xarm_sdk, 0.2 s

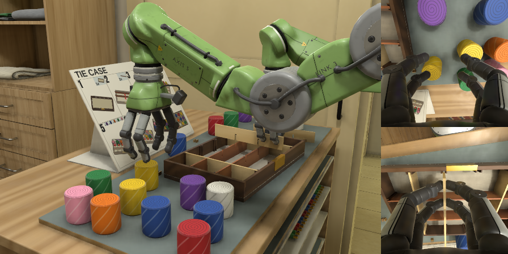R 413 -130 97, 1 0 -100, 11 99 0, 0, tips 19 -6 146, 18 7 146, -18 6 146, -18 -7 146. L 578 171 125, 0 0 -100, 11 99 0, 52, tips 18 34 147, 18 -34 147, -18 -34 147, -18 34 147. Base. Camera 129 771 386, 49 -83 -27, -86 -51 0
right.set_servo_cartesian([413.0, -130.1, 96.8, 179.7, 0.3, 173.8])
right.set_gripper_position(0)
right.move_thumb(18.5, -6.5, 145.6)
right.move_index(18.4, 6.7, 146.2)
right.move_middle(-18.4, 6.3, 146.0)
right.move_ring(-18.4, -6.9, 145.8)
left.set_servo_cartesian([578.0, 171.0, 125.3, -179.7, -0.1, 173.8])
left.set_gripper_position(350)
left.move_thumb(18.5, 34.1, 146.5)
left.move_index(18.4, -33.8, 146.5)
left.move_middle(-18.4, -34.1, 146.7)
left.move_ring(-18.4, 33.8, 146.8)
base.move(0.0, 0.0, 0.0)

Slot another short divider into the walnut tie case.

right.set_servo_cartesian([413.5, -130.5, 93.2, 179.2, 1.8, 174.3])
right.move_thumb(18.5, 20.4, 128.4)
right.move_index(18.4, -32.9, 116.8)
right.move_middle(-18.4, -31.0, 117.8)
right.move_ring(-18.4, 31.3, 117.6)
left.set_servo_cartesian([577.9, 171.0, 125.3, -179.7, -0.1, 173.8])
left.set_gripper_position(349)
left.move_thumb(18.5, 33.3, 147.1)
left.move_index(18.4, -34.1, 146.6)
left.move_middle(-18.4, -33.7, 147.2)
left.move_ring(-18.4, 34.1, 146.8)
base.move(0.2, 0.0, 0.0)
